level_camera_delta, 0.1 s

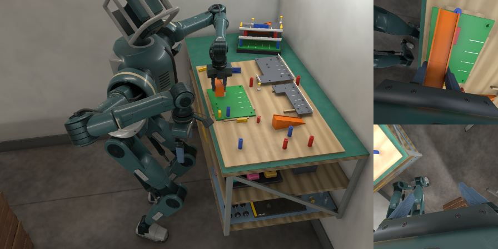R -40 814 823, 0 100 0, -22 0 -98, 110. L 110 955 1347, 0 100 0, 100 0 8, 39. Base. Camera 1071, -3 66 75, 100 4 0

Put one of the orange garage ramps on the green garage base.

R500499500 L497538491500494500490 B500500500
